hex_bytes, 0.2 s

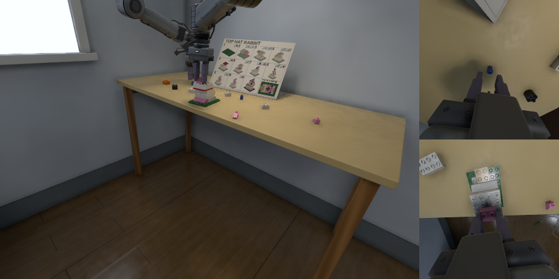R -31 173 903, 0 100 0, 83 0 -55, 30. L -99 238 1272, 0 100 0, -21 0 -98, 30. Base. Camera 1026, 2 46 89, 100 -5 0

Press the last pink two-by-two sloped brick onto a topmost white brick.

7FD7FE849800800800FF1800800800800800800ADE800800800
